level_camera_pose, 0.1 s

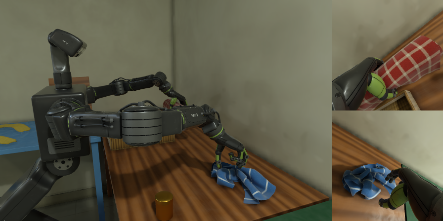R 224 395 760, 1 100 1, 100 -1 10, 58, tips 15 10 125, 24 83 125, 7 83 125, -10 40 66, -21 39 60. L 67 320 1245, 1 100 0, -96 1 -29, 57, tips 18 -8 124, 20 -81 125, 3 -78 127, -13 -80 122, -28 -84 109. Base. Camera 488, 0 24 97, 100 2 0
R556599440501600501600499510058t500500500i500500500m500500500r500500500l500500500 L517580561501600500404501471057t500500500i500500500m500500500r500500500l500500500 B500500500

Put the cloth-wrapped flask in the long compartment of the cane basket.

L506579571500600500405500470042t500457490i500525495m501520495r501507499l500501500
